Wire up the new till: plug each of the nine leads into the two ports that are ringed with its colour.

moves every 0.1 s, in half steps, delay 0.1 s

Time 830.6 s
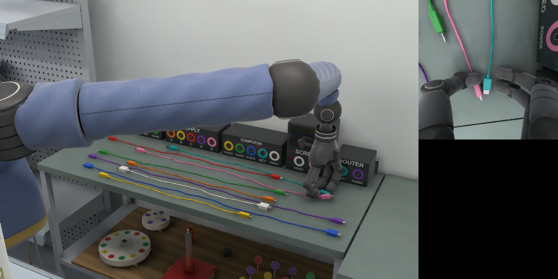C525 R579707589500600499568501573026t500475661i515524660m485524660e536588494

Rt500505499i500495500m500495500
Rt500505498
Rt500505498i500495500m500495500
Rt500503499i500495500m500495500
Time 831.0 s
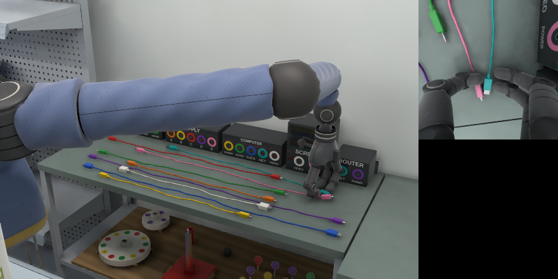C525 R579707589500600500568500573018t500479659i515520660m485520660e536588494

Rt500503500i500495500m500495500
Ri500495500m500495500
Rt500499500i500495500m500500499
Rt500498500i500495500m500500499
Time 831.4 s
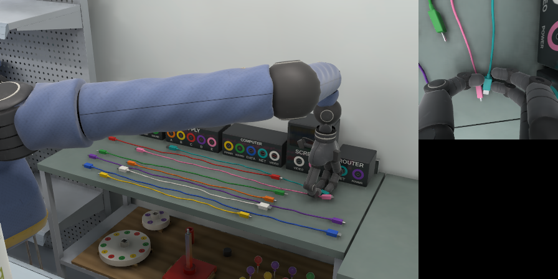C525 R579707589500600500568500573011t500481659i515514660m485516661e536588494

Ri500495500
Ri500495500
Ri500495500
Ri500495500
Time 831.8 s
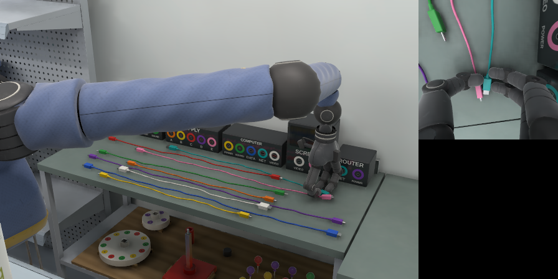C525 R579707589500600500568500573010t500480658i515509660m485516660e536588494

Ri500495499
Rt500507497i500495497m500495498
Rt500516492i500489492m500488494
Rt500523487i500484488m500483490
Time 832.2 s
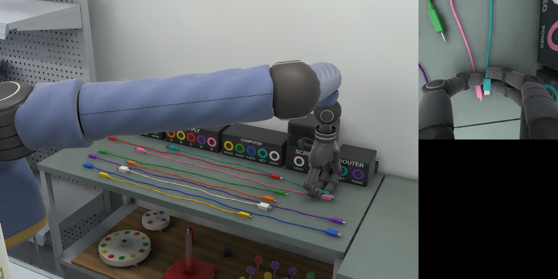C525 R579707589500600500568500573007t500481658i515506660m485515660e536588494

Rt500518490i500486491m500485493
Rt500517491m500486494
Rm500486493
Rt500519489i500484490m500484492
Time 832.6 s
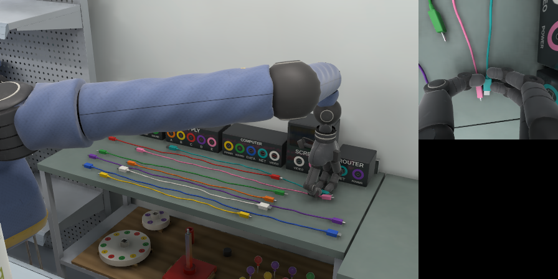C525 R579707589500600500568500573005t500483658i515506660m485515660e536588494

Rt500521487i500482488m500482490
Rt500523485i500480487m500480489
hold
R497496500t500524485
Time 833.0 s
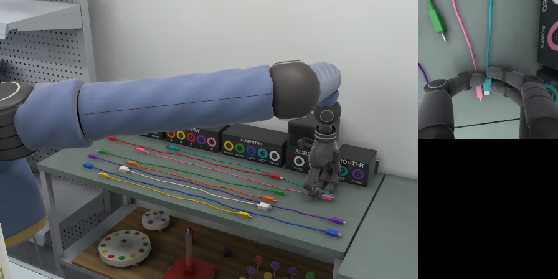C525 R579707589500600500568500573005t500483658i515506661m485515660e536588494

R497492500i500480486
R497484500
R496476499t500521487i500482488m500482491
R497468498t500518489i500484490m500485492e498484506
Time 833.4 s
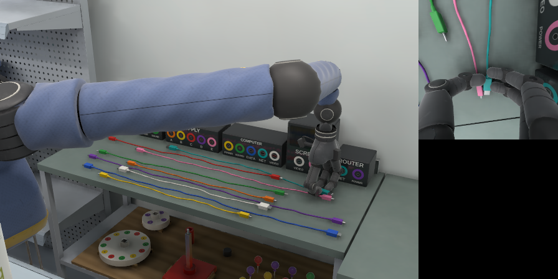C525 R579705589500600500568500573005t500483659i515507661m485515660e536588493

R497464498m500484492e496470509
R497462500e496470509
R497468500e498482510
R497482500e499492509
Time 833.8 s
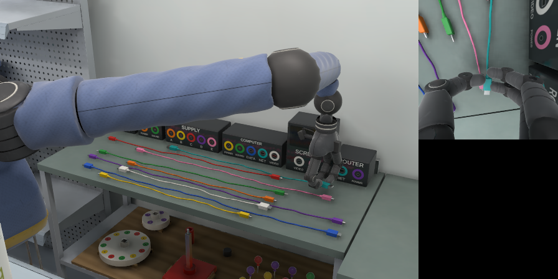C525 R579699589500600500568500573005t500483659i515507661m485515660e535582493

hold
hold
hold
R498488499500484500500
R503482500500470500500
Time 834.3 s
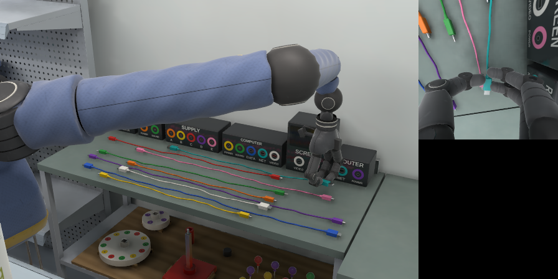C525 R579698589500600500568500573005t500483659i515507661m485515660e535580493

R504478501500462500500t500519488i500483489m500483491
R503480500500462500500t500521487i500481488m500481490
R503482500500462500500t500523484i500480486m500480488
R503486500500462500500t500524484i500479485m500479488
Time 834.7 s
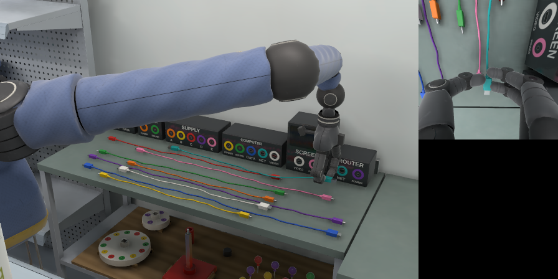C525 R580695589500600500548500588005t500483659i515506661m485515660e534578494

R503488500500462500500e498490510
R501490498500462500500e498490510
R502490497500462500500e498492510
R502492497500462500500e499498509
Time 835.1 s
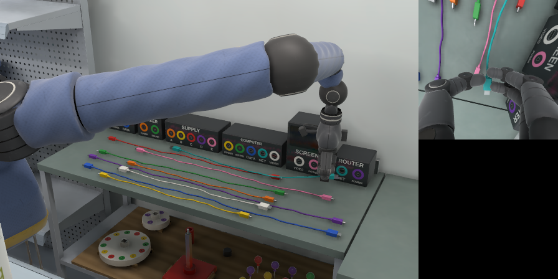C525 R581693588499600500522500598005t500483659i515506662m485515660e534575494

R502492497500462500500e499498512
R501494498500462500500e499498512
R501494498502464501500
R502496497500464500500
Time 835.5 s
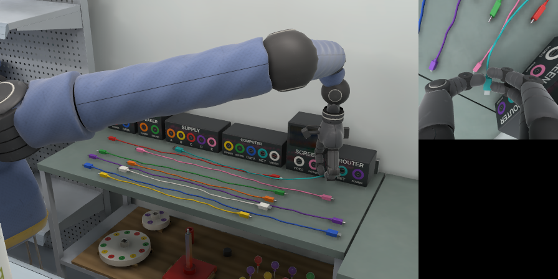C525 R582692588499600500494500600005t500483659i515506662m485515660e534573495

R502496497500462500500
R501496498500462500500e497492518
R501496498500462500500
R500496497500462500500
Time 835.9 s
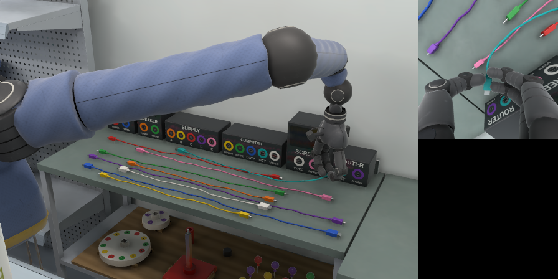C525 R583692588498600500467499594005t500483659i515506662m485515660e533572496

R501498498500462500500
R503500500500462500500
R504500501500462500500
R504500501499464502500e502516521
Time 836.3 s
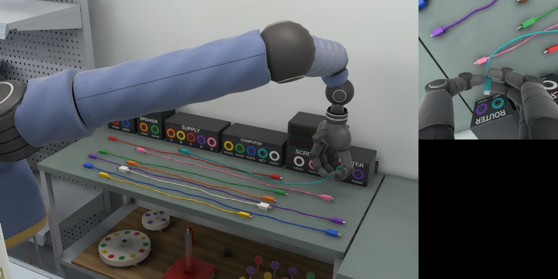C525 R584692587497600500442499581005t500483659i515506662m485515660e533570498

R506504502497464500500
R508510506498462499500
R510512510500462500500
R512514511500466500500
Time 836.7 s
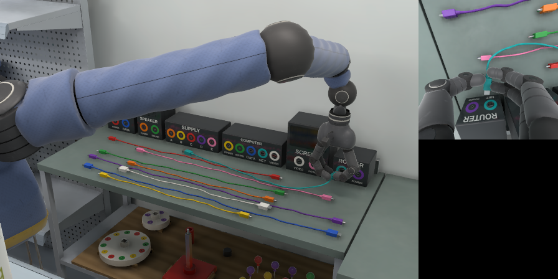C525 R586694588497600498422499562005t500483659i515506662m485515660e533571501

R507508507500478500500
R500500503
Rt500523485i500479486
Rt500520487i500482488m500482490
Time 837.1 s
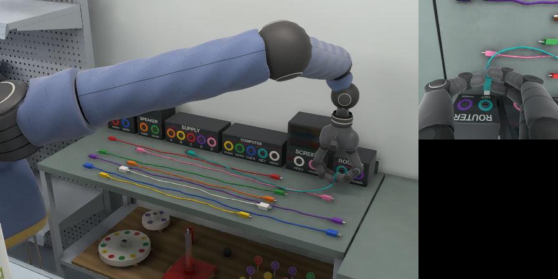C525 R588697590496600497412498548005t500483659i515506662m485515660e532572505

Rt500518489i500484490m500484492
hold
R501496506
R505496513500496500500
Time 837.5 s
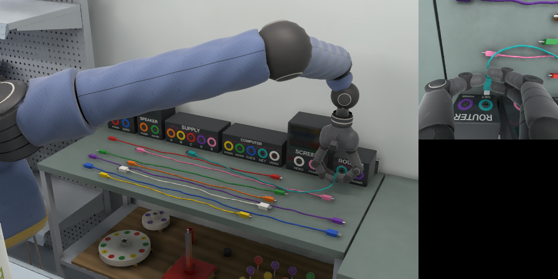C525 R588697589496600497412498548005t500483659i515506662m485515661e532572505

R510496521
R510496524500496500500
R510494521500496500500
R506494516500496500500
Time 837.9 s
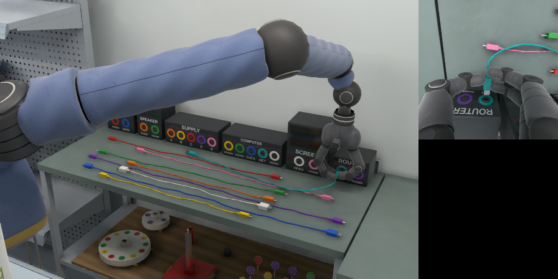C525 R590697593496600497411498546005t500483659i515506662m485515661e532572511

R505498511
R503502507
R503506507
R500508507
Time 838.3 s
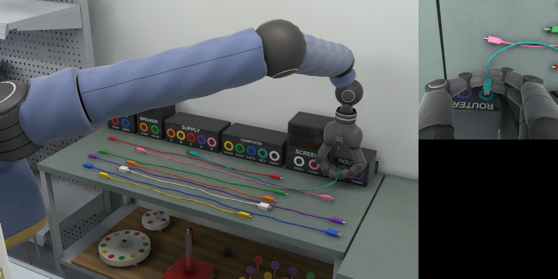C525 R592697596496600497411497545005t500483659i515506662m485515661e531573515

R498506506e503530517
R499502504e504532515
R502500501e502526514
R502498501
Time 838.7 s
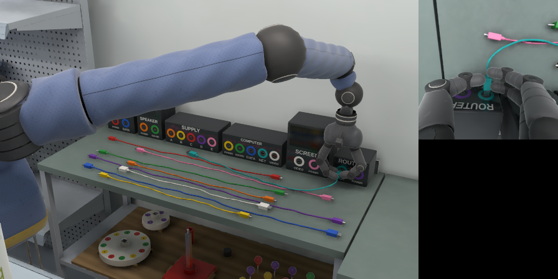C525 R593699598496600497411497545005t500483659i515506662m485515661e532577517

R497498500
R492496504t500520487i500482488m500482490
Rt500522485i500480486m500480489
R497496505t500520488i500482488m500483491
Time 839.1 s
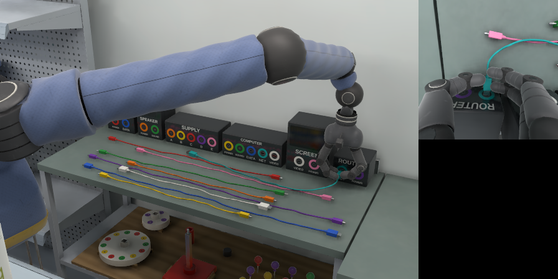C525 R593699598496600497411498545005t500483659i515506662m485515661e532578517

R499496504t500521487i500482488m500482490
R500496507t500523485i500480486m500480489
R500496507t500525483i500479485m500479488
hold
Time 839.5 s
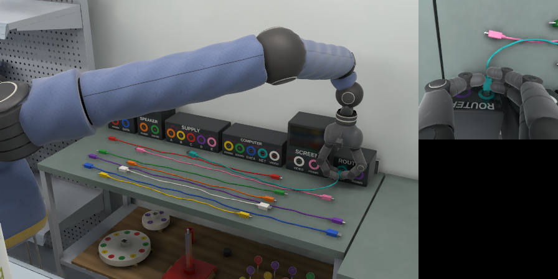C525 R593699598496600497411497545004t500483659i515506662m485514661e532578517

hold
R501496508
R504496512
R502496514501500498500
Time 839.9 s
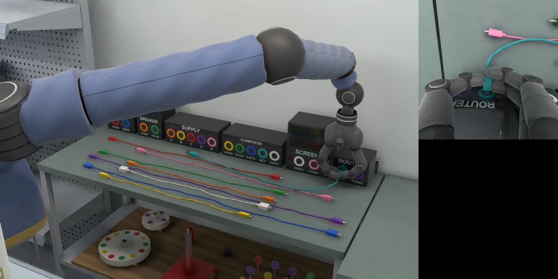C525 R594699599496600497411497545004t500483659i515506662m485514660e532578518

R503496517
R505496518503500500500
R505496521
R505496521
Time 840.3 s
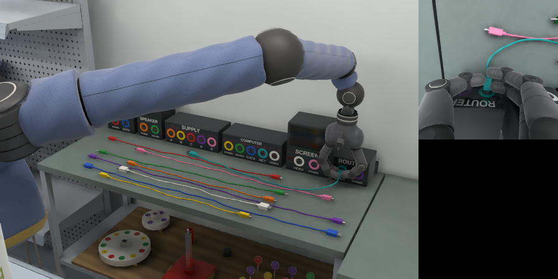C525 R594699599496600498411497545004t500483659i515506662m485515660e532579519

R505496521
hold
R503496517
hold
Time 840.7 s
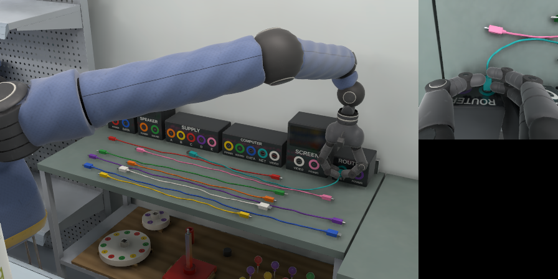C525 R594699600496600498411497545004t500483659i515506661m485515661e531579520

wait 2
R503498519
R505498521
R504498522
hold
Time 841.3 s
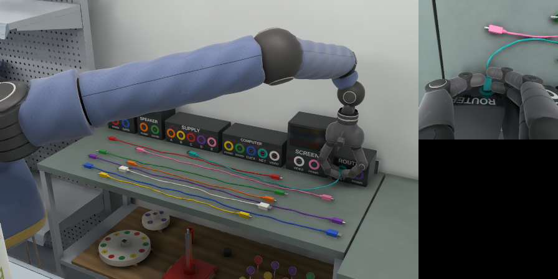C525 R594699600495600498411497545004t500483659i515506661m485515661e531579520

hold
R501498513t500522485i500482487m500481489
R498496503t500511492i500496493m500492494
R497498500t500496499i500512498m500505498
R496496499t500491501i500517499m500509499
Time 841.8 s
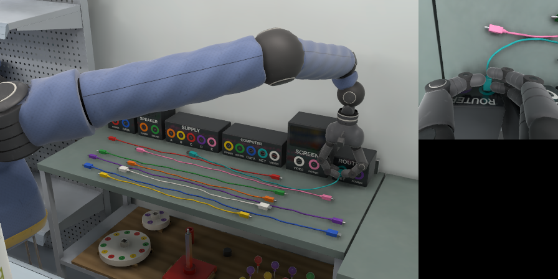C525 R594699600496600499411497545005t500483658i515508660m485515660e532579519

R494490501t500490502i500517500m500509501
R493486500t500493501i500509501m500508502
R493478500498500499500t500498499m500505501
R495472497
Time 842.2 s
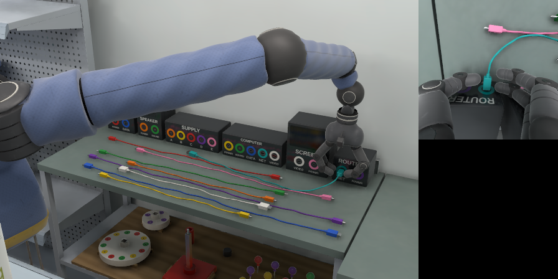C525 R594698600496600499411497545028t500474659i515524660m485525660e532578517

R490468483t500501500m500501500
R481470467498502499500m500498500
R473480452501504496500i500499500
R468488444m500498500e507490424
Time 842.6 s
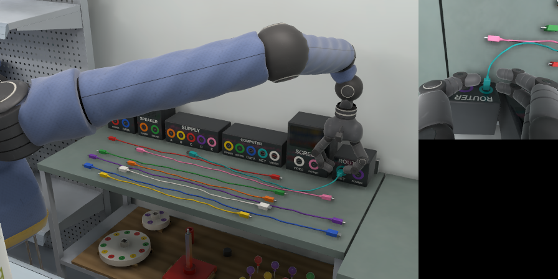C525 R592693596497600499411498545028t500474659i515524660m485526660e532575512

R467496443502504497500
R470496452501504496500
R480498469
hold
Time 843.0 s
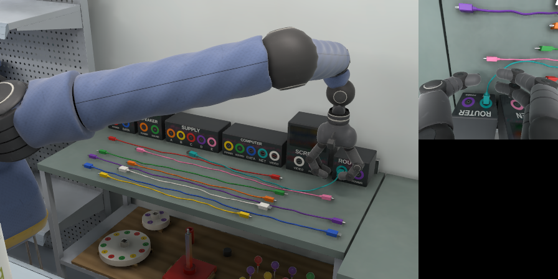C525 R586692585501600500412501548027t500475659i515524660m485524660e533573495

hold
hold
hold
hold
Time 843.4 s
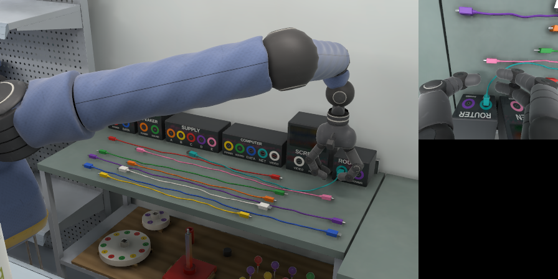C525 R586692585501600500412501548027t500475659i515524660m485524660e533573493

R497494498
hold
R498496499
hold
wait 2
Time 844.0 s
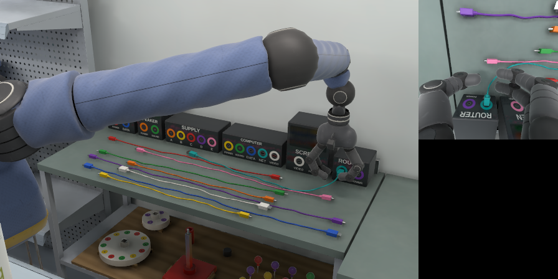C525 R586692584501600500412501548027t500475659i515524660m485524660e533573493

R483472507t500491500i500509500m500508500
R467450519498500496500t500487505i500517510m500517510
R444452534496500492500t500483514i500519516m500518516
R424472547496500492500t500484516e495482535
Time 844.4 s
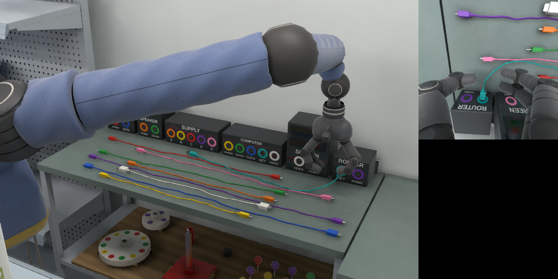C525 R582686587503600499412503548049t500464662i515536667m485536667e533570493

R412490556494500491500t500489511i500508508m500508508e494484544
R411502557494500491500e494490554
R411514557496500492500i500503502e496502558
R416524554496500495500e496508558
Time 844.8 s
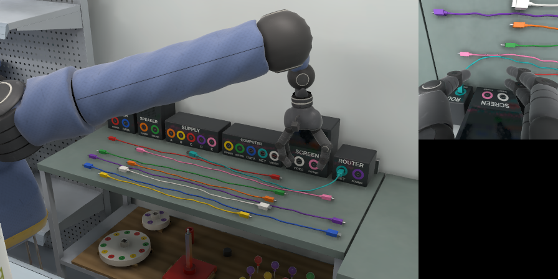C525 R565685598510599495413511547075t500450678i515548678m485548678e531566500

R425532545498500496500e497512554
R439534538
R464522521500500500500
hold
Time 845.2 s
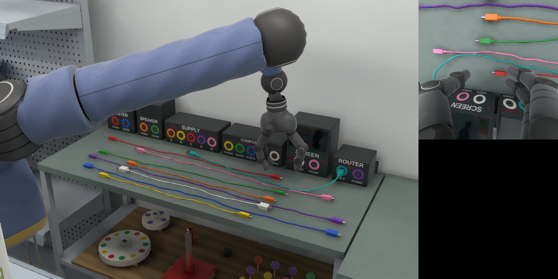C525 R551692607512599493413514547075t500451677i515548678m485548678e530567511

hold
hold
hold
hold
hold
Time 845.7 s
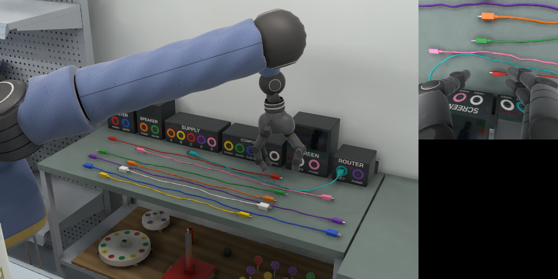C525 R550693608512599494413514547075t500451677i515548678m485548678e530568512

hold
R503510507
R505524513
R507530515
R505528511
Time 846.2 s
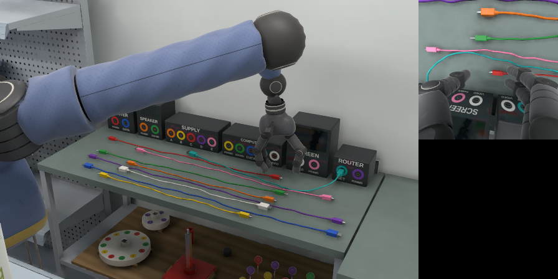C525 R551695609512599494413514547075t500451677i515548678m485548678e531569514

R501524506
R497518500
R496510499
R495502497
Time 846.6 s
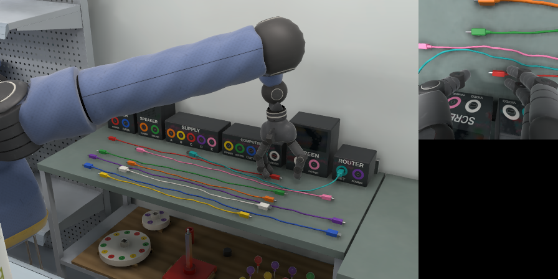C525 R552701611512599493413514547075t500451677i515548678m485548678e531573517

R487502481
R479502463m500501500e505500472
R474500453
R475500456
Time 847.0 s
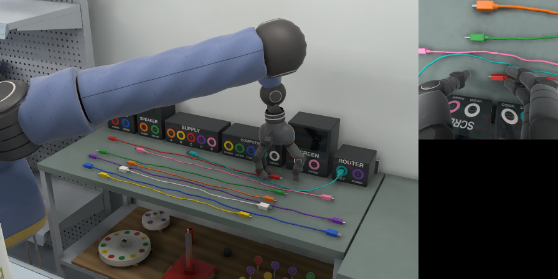C525 R550701607512599494413513547074t500451677i515547678m485547678e532572513

R486500478m500501500
R499500502
R508500520m500501500
R512498528
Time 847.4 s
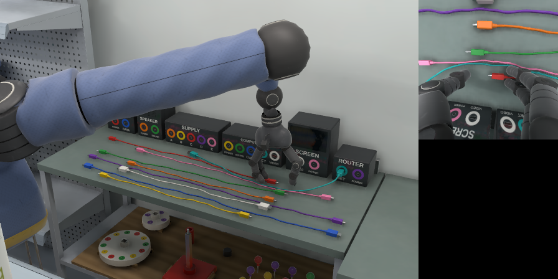C525 R548701603512599494413513547074t500451677i515547678m485548678e532572509

R509488519
R501476506500500497500m500501500
R497462500
R496458499e496480499
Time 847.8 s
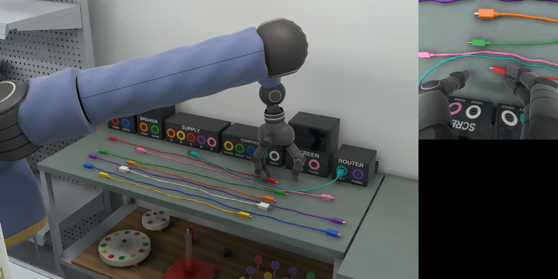C525 R550700606512599493413513547075t500451677i515548678m485548678e532572512

R496470499m500499500
hold
hold
hold
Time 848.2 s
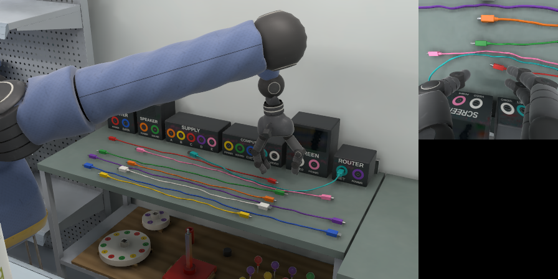C525 R550694606512599494413514547075t500451677i515548678m485548678e531568511

hold
hold
R489468505
R479442512
